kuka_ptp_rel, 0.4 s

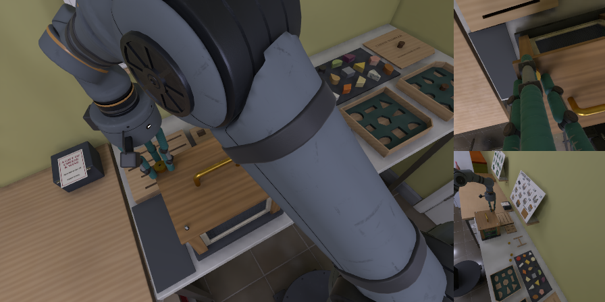R joints -60 35 39 78 -21 74 -24, 530 315 211, 0 0 -100, 48 -88 0, 34. Torso joints 856. Base. Camera 192 273 670, 53 -19 -82, -46 -89 -9

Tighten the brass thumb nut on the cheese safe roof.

PTP_REL {A1 -0.47, A2 0.58, A3 0.15, A4 -0.27, A5 -0.04, A6 0.14, A7 3.59}
GRIP(0.0)
